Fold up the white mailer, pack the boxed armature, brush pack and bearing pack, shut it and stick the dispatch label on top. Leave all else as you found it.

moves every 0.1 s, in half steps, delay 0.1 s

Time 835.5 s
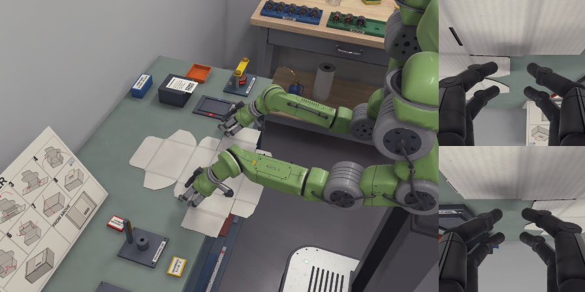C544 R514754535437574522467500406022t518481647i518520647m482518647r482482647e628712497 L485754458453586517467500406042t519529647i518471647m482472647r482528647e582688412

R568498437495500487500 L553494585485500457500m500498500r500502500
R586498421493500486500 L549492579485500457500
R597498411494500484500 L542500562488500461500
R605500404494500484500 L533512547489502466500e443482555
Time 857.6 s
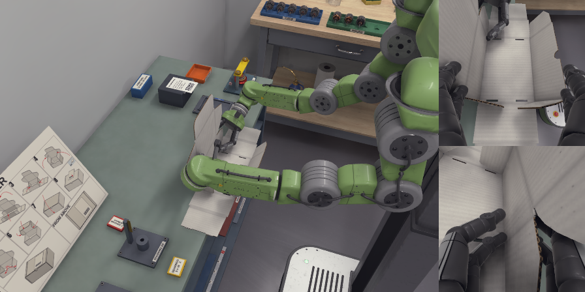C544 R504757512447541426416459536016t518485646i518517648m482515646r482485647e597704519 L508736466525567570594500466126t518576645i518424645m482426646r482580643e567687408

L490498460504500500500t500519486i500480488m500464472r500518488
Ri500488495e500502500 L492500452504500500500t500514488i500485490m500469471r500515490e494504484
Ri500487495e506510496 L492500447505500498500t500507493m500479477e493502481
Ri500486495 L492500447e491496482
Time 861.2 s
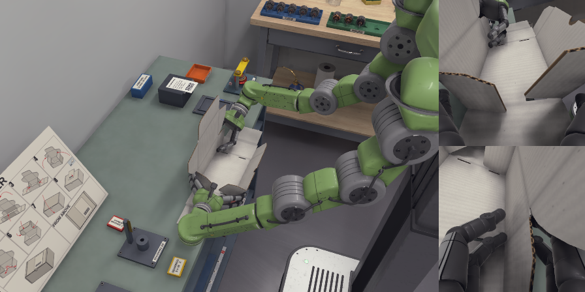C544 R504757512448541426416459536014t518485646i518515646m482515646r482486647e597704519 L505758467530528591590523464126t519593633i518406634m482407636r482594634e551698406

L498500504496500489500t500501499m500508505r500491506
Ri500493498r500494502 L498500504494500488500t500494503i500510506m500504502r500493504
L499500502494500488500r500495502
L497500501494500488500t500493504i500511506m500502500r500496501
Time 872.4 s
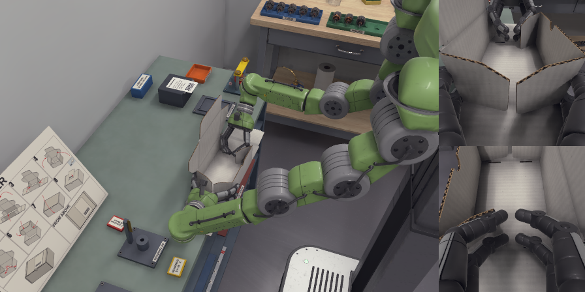C544 R518757503472567431408500538016t518483645i518516645m482516645r482484645e603701511 L504758468537528588592500461126t518573646i518427645m482427646r482574646e542694407

Rt500489502r500496501
Rt500494501
R502498501500500500500t500498500 L502498501500500500500
Rt500501500m500501500
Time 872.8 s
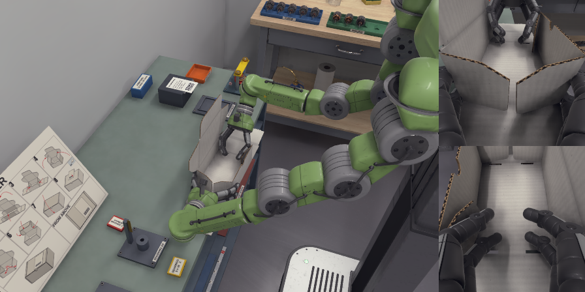C544 R518757502472567431408501538036t519470648i518523647m482526647r482478646e603701510 L504758468538528588592500461126t519573646i518427645m482427646r482574646e542693408

Rt500502499
Rt500503499m500499500
Rt500503499
Rt500503499m500499499 L504502500t499478506r500466507
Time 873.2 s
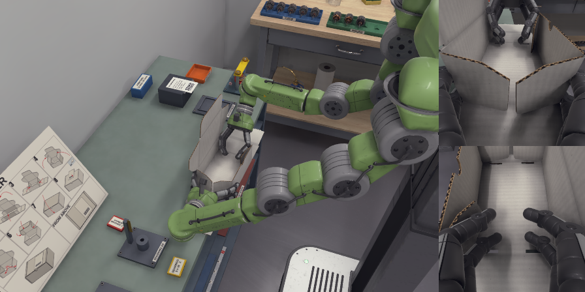C544 R518757502472567431408501538033t519474647i518523647m482525647r482478646e603701510 L504758468538528588592500461126t519573646i518427645m482427646r482574646e542693408

R500502500501500503500t500503499m500499499 L504504500498496499500
Rt500503500 L506506501497494501500e523518498
R502502501501500503500t500502500m500499500 Le521518497
hold
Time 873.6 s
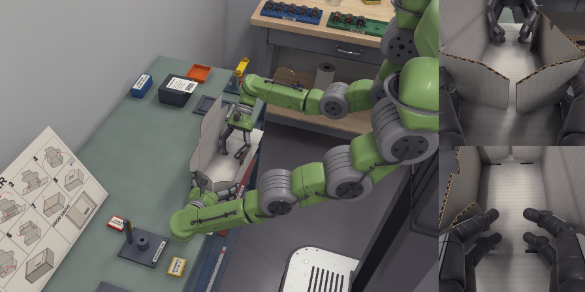C544 R518757502472567431407500538029t519477647i518523647m482523646r482478646e603701511 L504758468536529588592500462126t518573646i518427645m482427646r482573646e544695407

Rt500501500
hold
R504500502
R506500510t499499500
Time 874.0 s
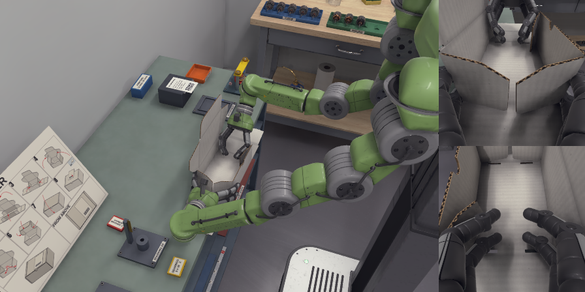C544 R518757502472567431407500538027t519479647i518523647m482522646r482478646e603701511 L504758468536529588592500462126t518573646i518427645m482427646r482574646e544695407

R511498519
R516498527
R520498536
R526496548499500502500
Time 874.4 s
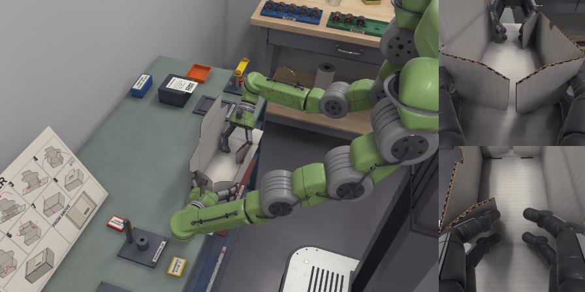C544 R520757507471567431408500538028t518478647i518523647m482522646r482478646e604701512 L504758468536529589593500462126t518573646i518427645m482427646r482573646e544695407

R530496558497500501500t501500500m500501501
R533496571495500502500
R532498577492500503500m500501500
R521498572491500505500
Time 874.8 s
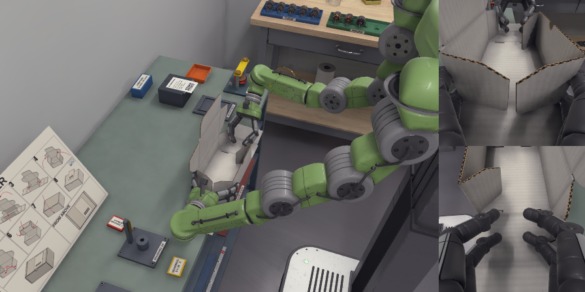C544 R527756523470563429408499538029t519478647i518523647m482523647r482478646e604699519 L504758468536529589593500462126t518573646i518427645m482427646r482573646e544695407

R507500561491500505500m500500499
R493500543492500503500
R482500525495500502500
R477500516497500501500
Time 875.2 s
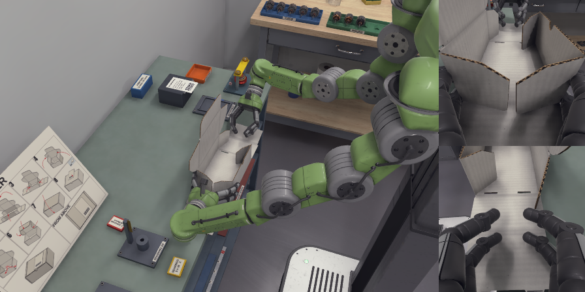C544 R526756533468558425408499538029t519478647i518523647m482523646r482478646e599696528 L504758468536529589593500462126t518573646i518427645m482427646r482573646e545695407

R476500513497500501500
R474502512
R477502511499500502500
R488498506
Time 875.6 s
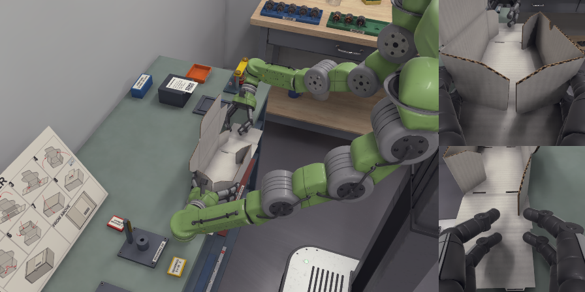C544 R521757535468556423407499538029t519478647i518523647m482523646r482478646e592693534 L504758468536529589593500462126t518573646i518427645m482427646r482573646e545696407

R497498501
hold
hold
L503498499500500500500
hold
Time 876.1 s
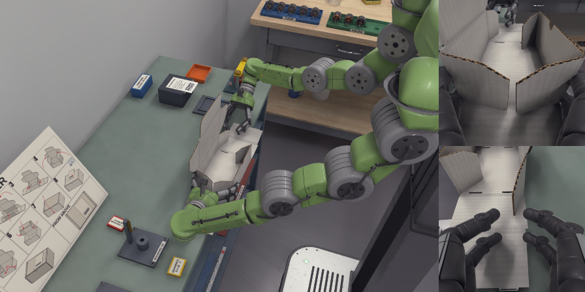C544 R520757536468556423408499538029t519478647i518523647m482523646r482478646e592692534 L504758468536529589593500462126t518573646i518427645m482427646r482573646e544695407

hold
hold
L503498499500500500500
hold
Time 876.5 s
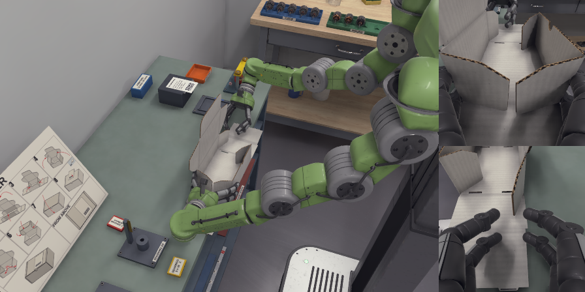C544 R520757536468556424408499538029t519478647i518523647m482523646r482478646e592692534 L504758469536529589593500462126t518573646i518427645m482426646r482573646e544695407

hold
hold
R496500485
R489502473500498500500 Lt500484505i500524507m500526507r500472507
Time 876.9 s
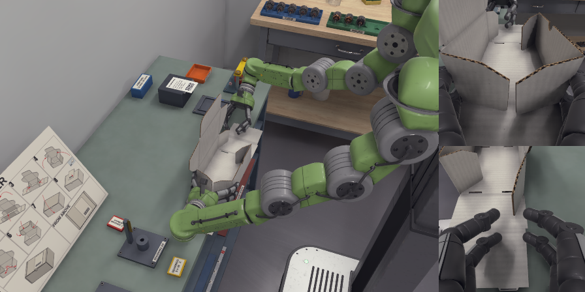C544 R520757535468556423408499538029t519478647i518523647m482523646r482478646e592693533 L504758469536529589593500462126t518573646i518427645m482426646r482573646e544695407

R488502465 Lt500487504i500519506m500521506r500477506
R489498464 Lt500490504i500515506m500517506r500481506
R499498469501500498500 Li500514505m500516505r500483505
R508498475504500497500 Lt500491503
